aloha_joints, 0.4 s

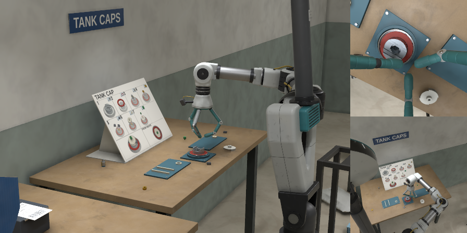R joints 98 69 -86 91 -87 94 -72, 538 -376 54, 0 4 -100, 8 -100 -4, 21, tips 0 -17 167, 15 9 167, -14 8 167. Torso joints 270. Base. Camera -439 1571 731, 48 -84 -25, -87 -49 0
[1.705, 1.197, -1.510, 1.587, -1.524, 1.646, -1.254, 0.12, 0.000, -0.017, 0.167, 0.015, 0.009, 0.167, -0.014, 0.008, 0.167, 0.270, 0.000, 0.000, 0.000]

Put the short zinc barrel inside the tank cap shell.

[1.705, 1.197, -1.510, 1.586, -1.524, 1.646, -1.254, 0.12, 0.000, -0.017, 0.167, 0.015, 0.009, 0.167, -0.014, 0.008, 0.167, 0.270, 0.010, 0.000, 0.002]
